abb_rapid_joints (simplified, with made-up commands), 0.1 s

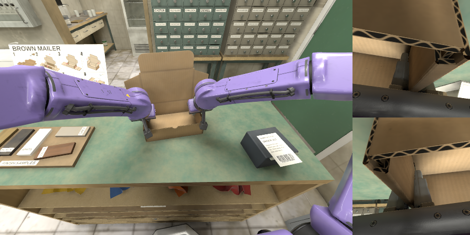R joints 150 25 31 112 -68 -49 80, 568 -175 37, 54 -5 -84, -2 100 -7, 15. L joints 152 -4 29 104 -45 -35 78, 568 57 29, 55 1 -84, -2 100 0, 13. Torso joints 615. Base. Head -9 45. Camera 129 -13 454, 70 -11 -70, -16 -99 0
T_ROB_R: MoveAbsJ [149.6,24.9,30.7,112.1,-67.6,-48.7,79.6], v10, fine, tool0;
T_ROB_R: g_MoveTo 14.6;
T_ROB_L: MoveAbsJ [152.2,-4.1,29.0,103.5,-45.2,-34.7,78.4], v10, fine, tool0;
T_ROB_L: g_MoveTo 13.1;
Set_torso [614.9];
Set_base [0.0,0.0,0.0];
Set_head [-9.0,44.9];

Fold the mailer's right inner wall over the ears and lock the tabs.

T_ROB_R: MoveAbsJ [149.2,24.2,30.5,111.9,-67.8,-48.9,79.9], v30, fine, tool0;
T_ROB_R: g_MoveTo 8.9;
T_ROB_L: MoveAbsJ [151.7,-4.1,29.0,103.2,-45.1,-35.0,78.2], v20, fine, tool0;
T_ROB_L: g_MoveTo 0.3;
